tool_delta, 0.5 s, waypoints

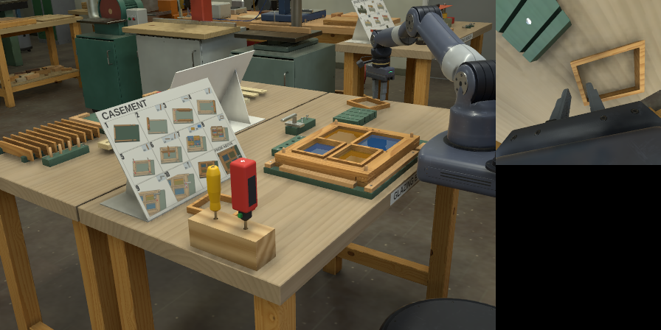R 491 587 2115, 0 100 -1, -49 1 87, 32. Base. Camera 642, -2 38 93, 100 4 0

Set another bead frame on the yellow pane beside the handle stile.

R494504505500500500500 B500500500
